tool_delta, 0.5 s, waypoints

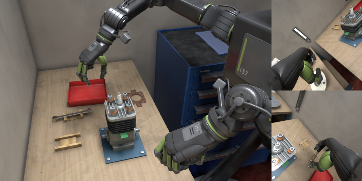R -151 473 751, 0 100 2, -85 1 -52, 41, tips 14 18 124, 23 75 126, 6 75 125, -10 40 66, -22 39 60. L 99 473 370, 0 100 0, 100 0 -1, 18, tips 17 -23 106, 17 -70 108, 6 -44 74, -10 -40 66, -21 -39 60. Base. Camera 706, 0 57 82, 100 0 0

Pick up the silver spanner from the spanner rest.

R496502504500500492501t500500500i500500500r500500500l500500500 L500501500500500500501t500501500i500500500m500500499r500500500l500500500 B500500499
